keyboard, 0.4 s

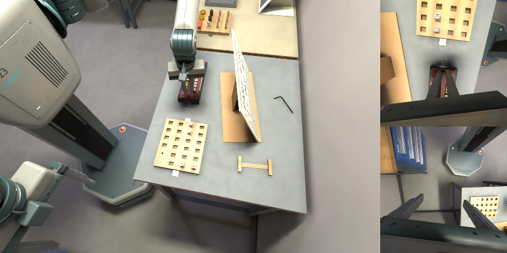R -293 466 30, 0 100 0, 37 0 93, 128. L -44 684 505, 0 100 0, -100 0 -7, 14. Base. Camera 1540, -5 89 45, 100 5 0

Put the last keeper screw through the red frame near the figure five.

L> a18 r11 s47 q36 z6
